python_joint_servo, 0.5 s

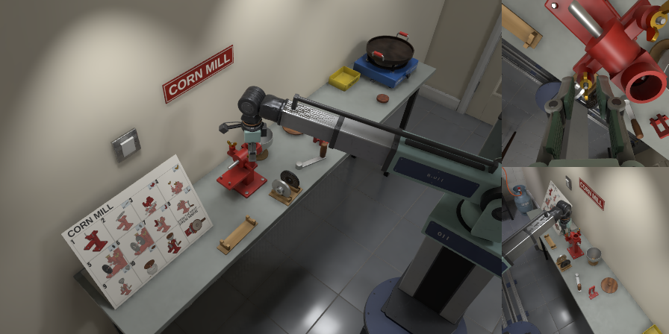R joints 72 96 142 142 0 -96 -26, 274 -705 220, 0 0 -100, -72 -69 0, 26. Torso joints 701. Base. Camera 1062 -35 1275, -51 -44 -74, -65 76 0
arm.servo_j([1.263, 1.673, 0.142, 0.142, 0.001, -1.671, -0.460])
arm.gripper.move(0.026)
torso.move(0.701)
base.move(0.000, 0.000, 0.000)

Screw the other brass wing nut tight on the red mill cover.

arm.servo_j([1.263, 1.673, 0.142, 0.142, 0.000, -1.672, -0.448])
arm.gripper.move(0.000)
